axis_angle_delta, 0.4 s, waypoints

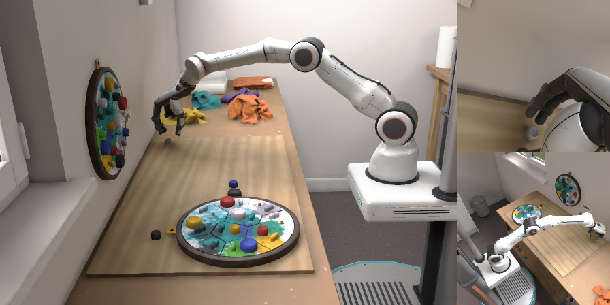R 840 -310 82, 2 0 -100, 90 -43 1, 51, tips 21 30 176, 34 103 178, 9 103 178, -14 57 94, -30 55 84. Base. Camera 521 1427 679, 5 -93 -37, -100 -4 -4

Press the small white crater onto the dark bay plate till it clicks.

position: 1.9 -4.0 -2.4; rotation: -0.16 -0.16 -0.97 4.1; gripper: 5.1; thumb: 0.0 0.1 0.0; index: 0.0 0.0 0.0; middle: 0.0 0.0 0.0; ring: 0.0 0.0 0.0; little: 0.0 0.0 0.0
base: 0.0 0.0 0.0
